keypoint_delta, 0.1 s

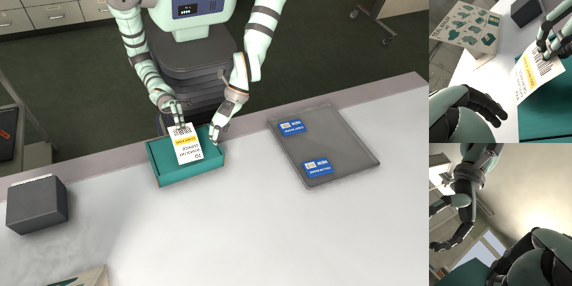R -74 636 525, 33 22 -92, 8 -98 -20, 0, tips 13 33 104, 18 40 105, 3 43 105. L 39 632 494, 5 100 -2, 56 -1 83, 36, tips 13 -15 104, 18 -64 105, 4 -64 105. Base. Camera 1541, 3 81 59, 100 -3 0

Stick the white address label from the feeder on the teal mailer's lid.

R506517504490510501491510499t503514494i499494497m500497498 L467513489506501490489501505t500500500i500500500m500500500 B500500500
